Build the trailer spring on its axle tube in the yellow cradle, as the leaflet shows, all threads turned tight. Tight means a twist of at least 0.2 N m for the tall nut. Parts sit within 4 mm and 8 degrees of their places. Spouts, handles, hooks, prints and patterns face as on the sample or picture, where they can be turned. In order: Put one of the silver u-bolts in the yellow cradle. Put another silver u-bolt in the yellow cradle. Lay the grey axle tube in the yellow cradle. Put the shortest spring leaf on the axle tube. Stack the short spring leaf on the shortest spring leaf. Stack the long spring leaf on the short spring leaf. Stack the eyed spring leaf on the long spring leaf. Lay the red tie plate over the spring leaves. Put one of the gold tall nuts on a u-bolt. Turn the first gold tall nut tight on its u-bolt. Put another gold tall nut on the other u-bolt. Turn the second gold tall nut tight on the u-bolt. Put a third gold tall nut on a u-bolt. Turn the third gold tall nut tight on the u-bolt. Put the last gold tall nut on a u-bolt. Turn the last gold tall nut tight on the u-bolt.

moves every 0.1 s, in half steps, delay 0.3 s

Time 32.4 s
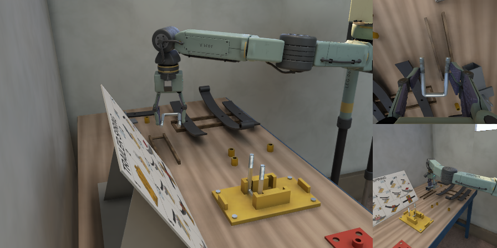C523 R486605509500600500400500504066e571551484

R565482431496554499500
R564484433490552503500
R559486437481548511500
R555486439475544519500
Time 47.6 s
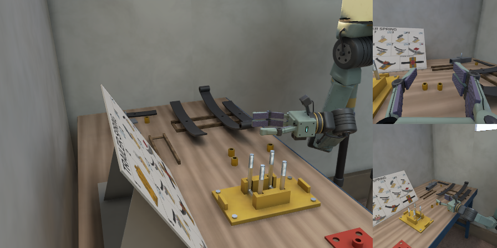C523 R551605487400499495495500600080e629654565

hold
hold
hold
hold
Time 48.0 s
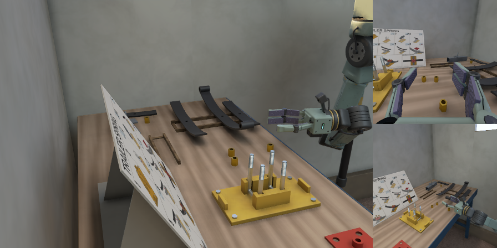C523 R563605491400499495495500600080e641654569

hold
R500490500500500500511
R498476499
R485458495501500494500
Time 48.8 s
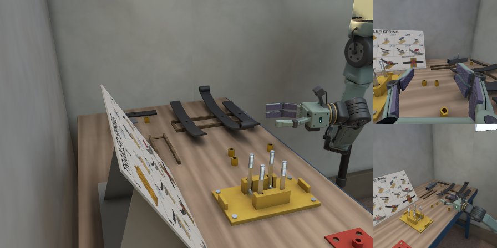C523 R560598490400502495495500600091e643655561

R460456502502500466500e503432310
R458460505502500466500e482410323
R455464506502500461500
R452466509502502457500
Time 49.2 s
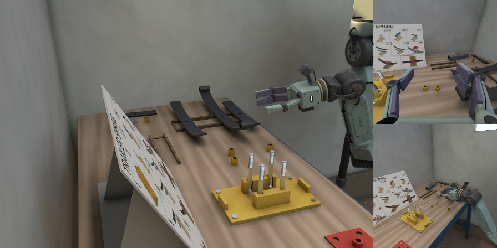C523 R552588489403523495495500600091e653652523

R450468514501504454500
R446470517501506454500
R444474521501510454500e419354432
R445480524499514453500e434348446
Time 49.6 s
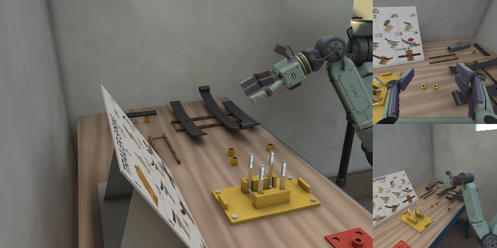C523 R542580490414551496496500600091e645628487

R447486524496516454500e442346463
R450490523496518456500e444356483
R451494526496520456500e440362501
R453496527496522456500e434368519
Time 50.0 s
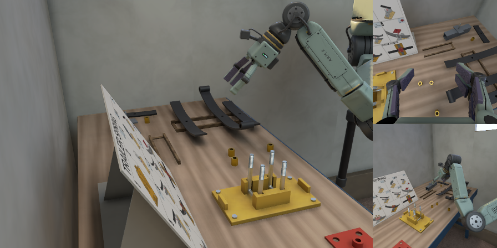C523 R530575495438578502504500600091e628596471

R455498528493522457500e428380538
R454500529490522458500e422388555
R451504535489524462500e418406570
R447506540486526467500e415418585
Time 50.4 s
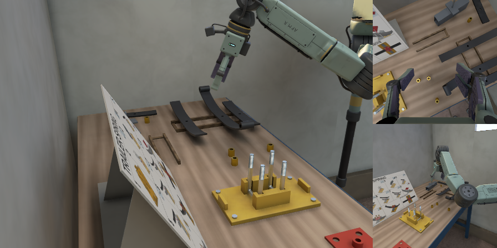C523 R519574501468595507520500598091e614565471

R443510549488530477500e419452586
R441514557494534489500e430484578
R442522564497538497500e439504567
R447530568497538501500
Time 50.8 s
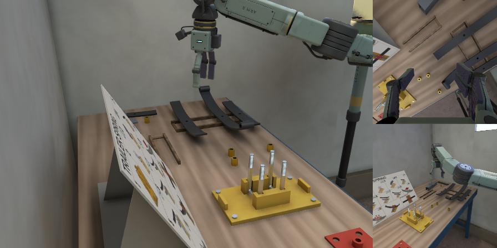C523 R508574509496600501538500592091e596544486

R455534570499538502500
R462538573500540500500
R469542574499538502500
R472546575499538502500
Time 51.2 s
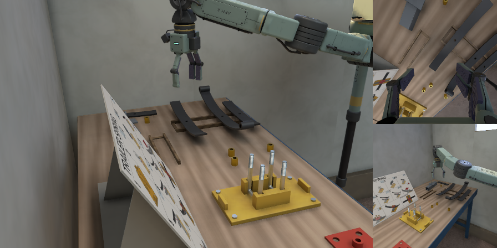C523 R498578521500600500559500580091e582542501

R481546566500534500500
R488546560500532500500
R493540549502526501500
R496532538501520503500
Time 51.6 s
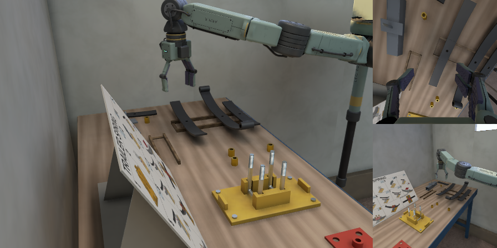C523 R490588539501600500582500557091e575547512

R498520519499512502500
R500510509
R500504504
hold
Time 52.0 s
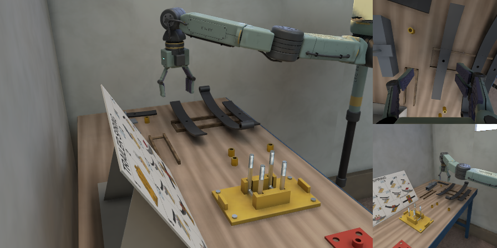C523 R489596549500600500591500541091e572551516

hold
B501500500
B506500500
B517499500
B531498500
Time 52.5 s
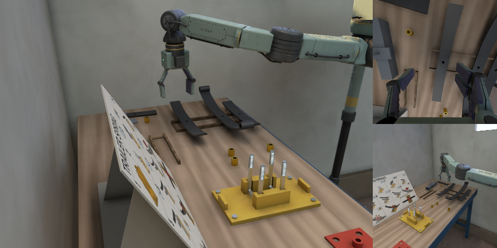C523 R489597550500600500591500541091e572552516

B545497500
R496504498501502498500 B554497500
B557497500
R500500500500500500500 B557497500
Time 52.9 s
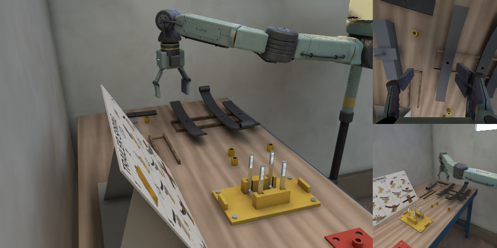C523 R483597548499600500591501541091e565552514

B553497500
B544497500
B531498500
B517499500
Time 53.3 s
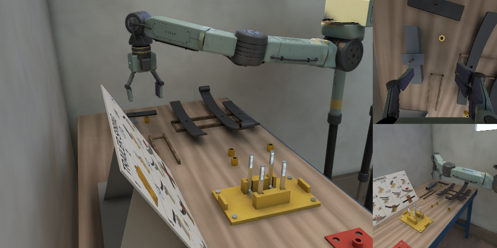C523 R459597542500600500592500540091e541552509

hold
hold
hold
hold
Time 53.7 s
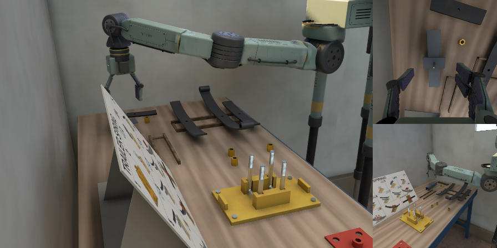C523 R444598538500600500592500540091e527552505

hold
hold
hold
R499510497
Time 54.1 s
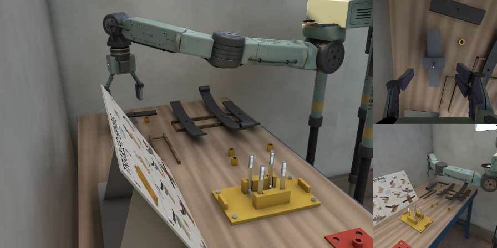C523 R445597538500600500592500540091e527552505

R499522497
R497540497
R498556495
R500564496
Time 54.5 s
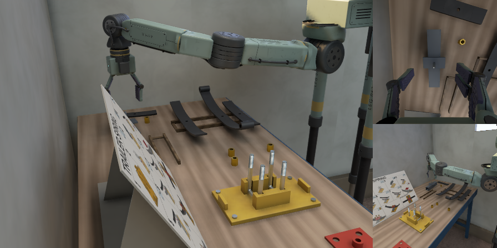C523 R444599538500600500592500540091e527552505

R499558497
R499548502
R499536502
R500524500
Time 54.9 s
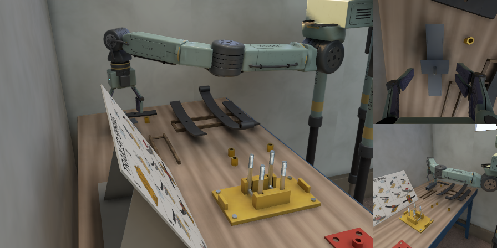C523 R444610537500600500592500540091e527557503

R500512500
hold
hold
hold
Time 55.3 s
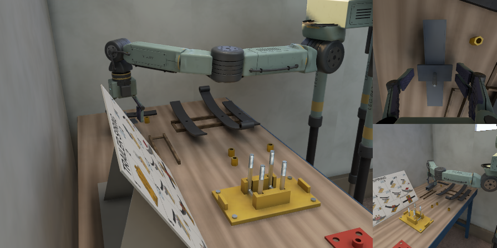C523 R444617537500600500592500540091e527562502

hold
R501500498
hold
R503500499
R502500501
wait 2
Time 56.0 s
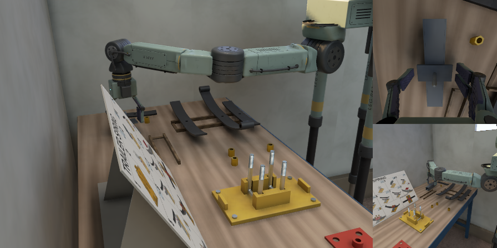C523 R444618537500600500592500540091e528562502

R500500500500498500472
hold
hold
hold
hold
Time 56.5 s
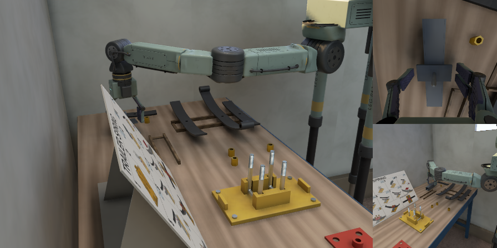C523 R444618537500600500591500541090e528562502

hold
hold
hold
hold
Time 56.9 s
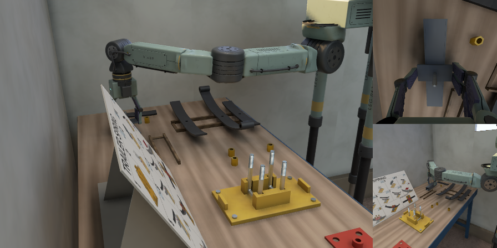C523 R444618537500600500591500541074e528562502

hold
hold
hold
R500492500
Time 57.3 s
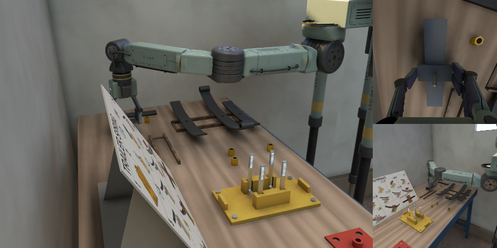C523 R444618537500600500591500541074e528562502

R500480500
R504456495
R511432490500498500500
R526414472502492501500
R540416455500486500500
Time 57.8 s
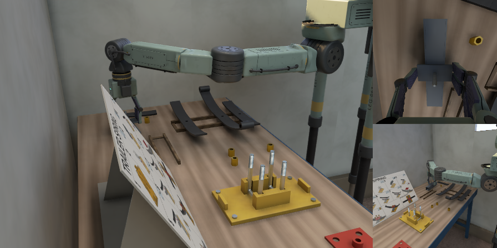C523 R444616537501600500591500541074e528562502

R553426441500480500500
R561440438500474500500
R563452434500472500500
R564458432500472500500
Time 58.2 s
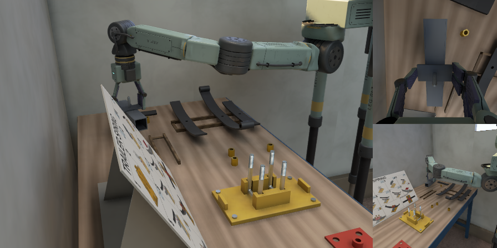C523 R451600530500600500588500548074e532554496

R565462429500472500500e566472438
R567466429501472498500e569466444
R567470429501472498500e570474448
R566474431500472500500e571484451
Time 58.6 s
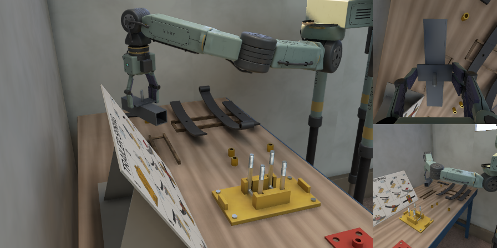C523 R464592516499600500576501565074e544549481

R565476429500472500500e573488454
R568478428501472498500e574490459
R569478426501472498500e576490462
R569480426500472500500
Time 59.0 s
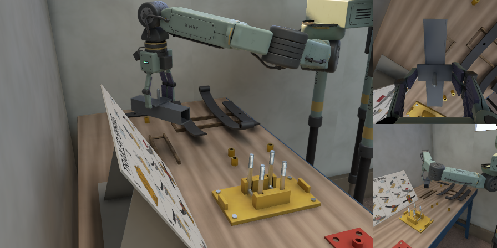C523 R478587500499600500561501579074e559544469

R568484428500472500500
R568484428498472499500
R569486426499472497500
R568488428501474498500e578482487
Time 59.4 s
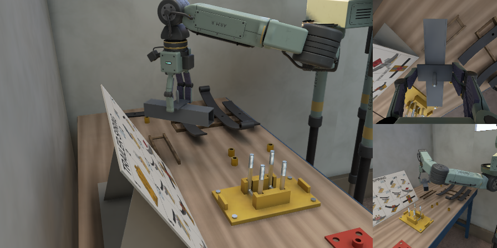C523 R493584485499600500543500590074e576543460

R568490428500472500500e584470494
R567492429500472500500e579480496
R567492429500472500500e572492497
R566494427500472500500e569498498
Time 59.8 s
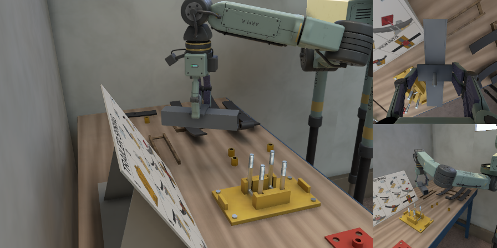C523 R506582470500600500526500597074e593541455

R569496426498472499500
R568500428498474499500
R564502432500474500500
R559502437500476500500
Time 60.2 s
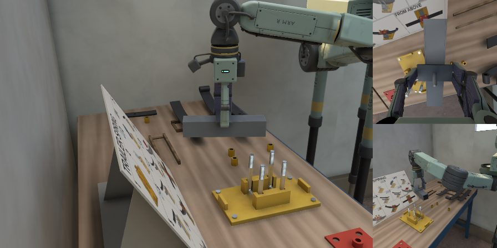C523 R522582453500600500502500600074e610539455

R551504446501478498500
R543504454499482497500
R534504465498486499500
R523502478499492502500
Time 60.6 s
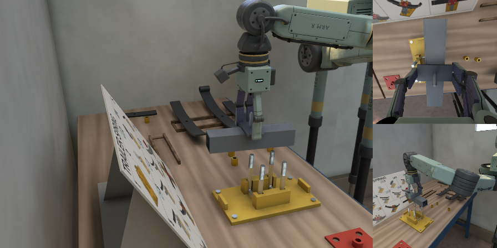C523 R536584438500600500483500599074e622540455

R514498489500496500500
R506496496500498500500
R500494500
hold
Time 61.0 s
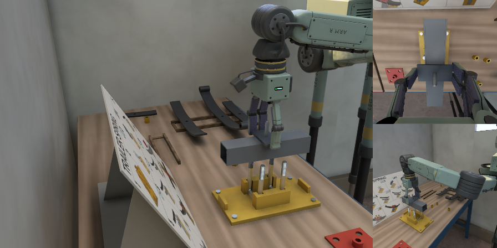C523 R543586431500600500474500597074e628542456

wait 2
R505490502500498500500
R509488504498498499500
R507488503
hold
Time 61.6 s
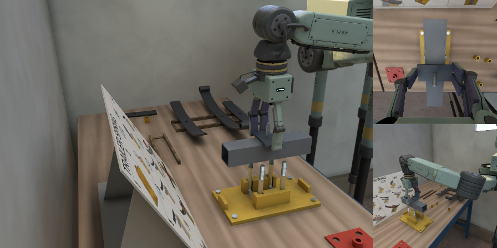C523 R543587431500600500474500596074e628542456

hold
hold
R499496502
R499502502
R499510502
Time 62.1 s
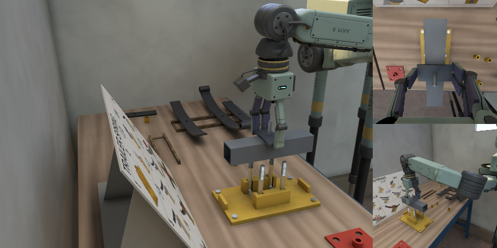C523 R544586431501600499473501596074e629541456

R502516501502498501500
R502526501
R502532501500500500500
R500534500
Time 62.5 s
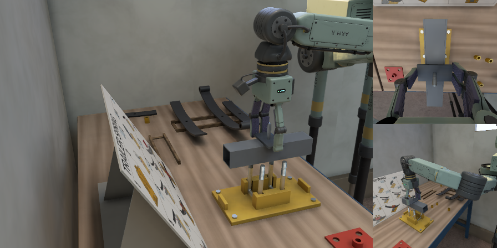C523 R544588431501600499473501596074e629542456

R500534500
R500532500
R499526502
R499520502
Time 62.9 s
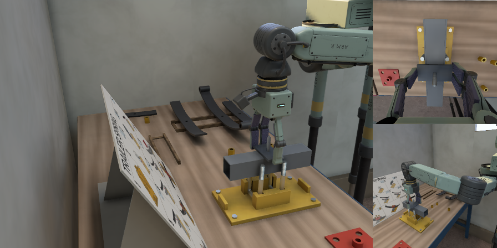C523 R544597431500600499472501596074e630546455

R497512501
R498502499
hold
R502492501
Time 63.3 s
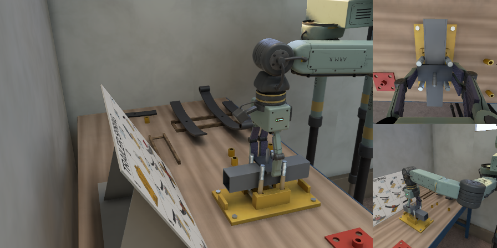C523 R543604431501600499472501596074e631550455

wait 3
R500494500
R500496500
R500500500
R500504500
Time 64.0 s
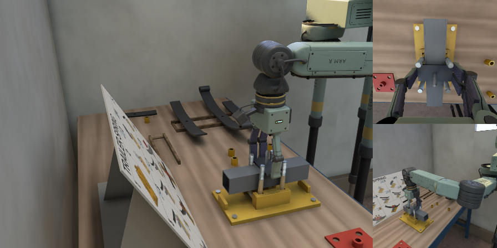C523 R543605431500600499472501596074e631550455

R502504501
R502504501
R500504500
R500504500
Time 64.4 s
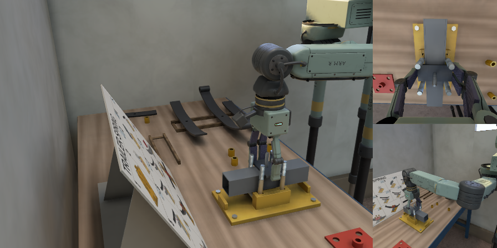C523 R543606431500600499472501596074e631551454

R500502500
R501502503
R501504503
R500504500
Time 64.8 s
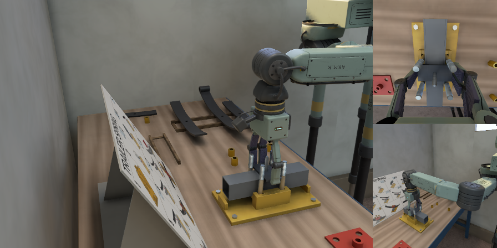C523 R543609431501600499472501596074e631552454

R500504500
R500506500
R500508500
hold
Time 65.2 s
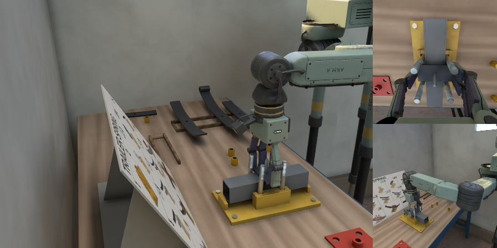C523 R543610431502600500472501596074e630553454

hold
R500494500500500500500
hold
hold
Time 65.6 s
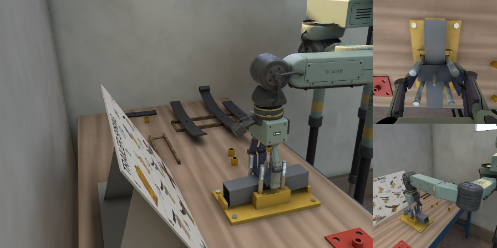C523 R543611431502600500472501596074e630553454

hold
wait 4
R500494500500500500513
R500500500
hold
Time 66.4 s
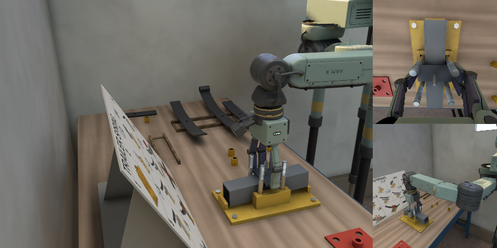C523 R543611431502600500472501596074e630553454

hold
hold
hold
hold
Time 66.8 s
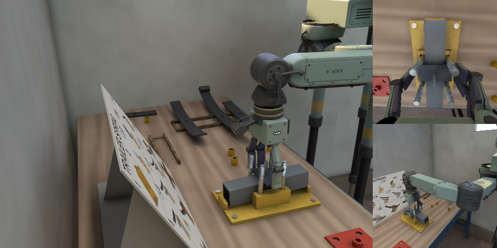C523 R543611431502600500472501596085e630553454

hold
R500498500
R500496500498500504500
hold
R500498500
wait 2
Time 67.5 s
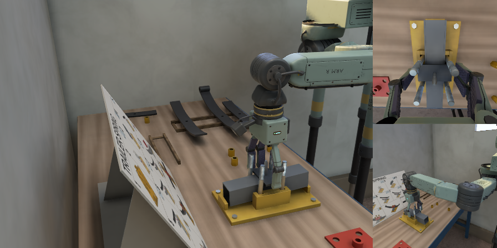C523 R543611431501600499472501596087e630553454

R500500500500500500476
hold
hold
hold
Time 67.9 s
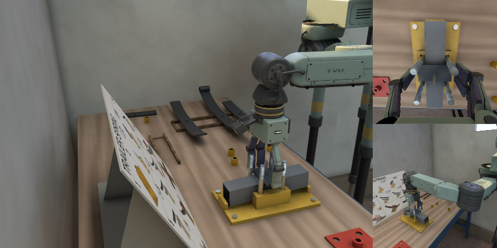C523 R543611431501600499472501596087e631553454

hold
hold
hold
hold
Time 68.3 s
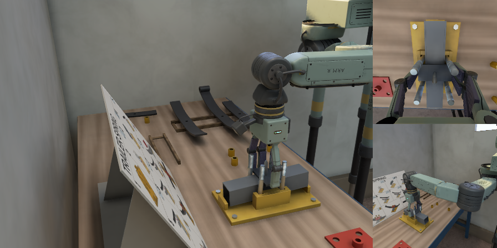C523 R543611431500600499472501596074e631553454

hold
hold
hold
hold
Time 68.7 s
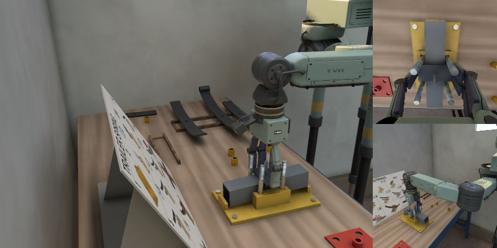C523 R543611431500600499472501596074e631553454

R500502500
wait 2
R500504500
R496508498
R494512499
R496514498500502504500
R502514501499502506500
R504514502499500506500
